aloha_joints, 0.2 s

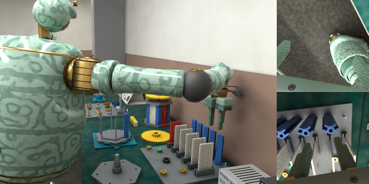R joints 90 74 -78 81 124 -112 75, 485 -532 181, 0 1 -100, -53 -85 -1, 40. L joints 150 80 -118 118 156 -133 87, 382 399 323, 0 1 -100, 0 -100 -1, 110. Torso joints 270. Base. Camera -400 -737 487, 82 54 -20, 55 -83 1
[2.611, 1.398, -2.053, 2.055, 2.719, -2.324, 1.518, 1.00, 1.573, 1.298, -1.364, 1.407, 2.163, -1.950, 1.303, 0.36, 0.270, 0.000, 0.000, 0.000]

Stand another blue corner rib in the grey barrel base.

[2.611, 1.398, -2.053, 2.055, 2.719, -2.325, 1.518, 1.00, 1.554, 1.294, -1.366, 1.336, 2.128, -1.910, 1.342, 0.36, 0.270, 0.000, 0.000, 0.000]
